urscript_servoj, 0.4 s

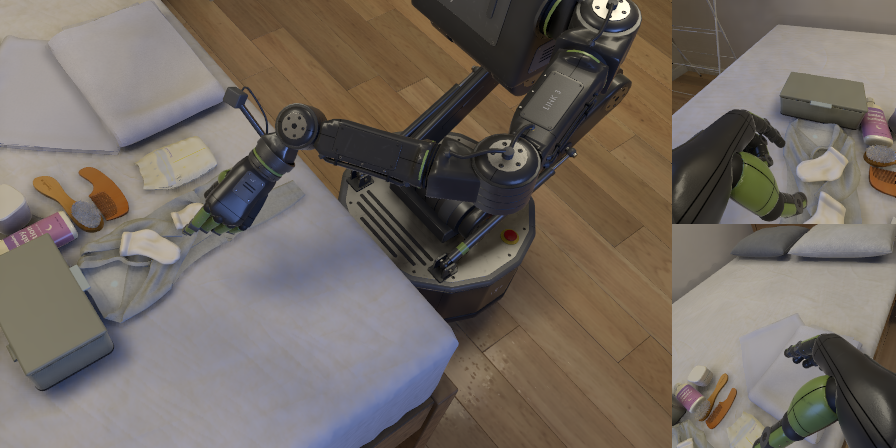R joints 84 68 -63 136 50 -102 148, 468 -286 298, 68 32 -66, 30 -94 -15, 96, tips 15 -12 123, 21 106 124, 4 106 125, -13 107 122, -28 104 102. L joints 82 22 -91 81 -143 60 -60, 664 27 130, 33 -49 -80, -84 -55 -1, 40, tips 15 -9 124, 15 -84 125, 7 -44 74, -10 -40 66, -21 -39 60. Torso joints 209. Camera 912 620 1015, -38 -42 -82, -80 59 7
servoj([1.4668, 1.1837, -1.0963, 2.3705, 0.8797, -1.7789, 2.5779]) # right
rq_move(0) # right
set_thumb([0.015, -0.012, 0.123]) # right
set_index([0.021, 0.106, 0.124]) # right
set_middle([0.004, 0.106, 0.125]) # right
set_ring([-0.013, 0.107, 0.122]) # right
set_little([-0.028, 0.104, 0.102]) # right
servoj([1.4297, 0.3808, -1.5825, 1.4114, -2.4990, 1.0477, -1.0462]) # left
rq_move(150) # left
set_thumb([0.015, -0.009, 0.124]) # left
set_index([0.015, -0.084, 0.125]) # left
set_middle([0.007, -0.044, 0.074]) # left
set_ring([-0.010, -0.040, 0.066]) # left
set_little([-0.021, -0.039, 0.060]) # left
set_torso([0.209])

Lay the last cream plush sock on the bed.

servoj([1.4662, 1.1838, -1.0967, 2.3691, 0.8792, -1.7784, 2.5771]) # right
servoj([1.4555, 0.5207, -1.5798, 1.6405, -2.4891, 1.1652, -1.0012]) # left
